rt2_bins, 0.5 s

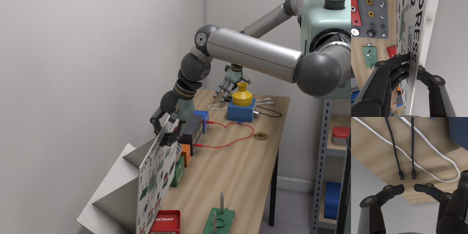R 395 -693 57, 19 -27 -94, 57 82 -12, 18, tips 0 -19 129, 23 103 129, 0 16 130, -23 101 131. L 549 418 400, 41 -5 -91, 90 -11 41, 0, tips 0 9 144, 23 -7 146, 0 -7 146, -23 -6 146. Base. Camera 336 1607 1056, 13 -89 -44, -99 -13 -4

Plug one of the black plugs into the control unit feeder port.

0 130 130 112 168 150 85 219 128 128 128 128 128 128 128 128 128 128 128 128 128 128 128 128 128 128 255 128 128 128 128 128 128 128 128 128 128 128 128 128 128 128
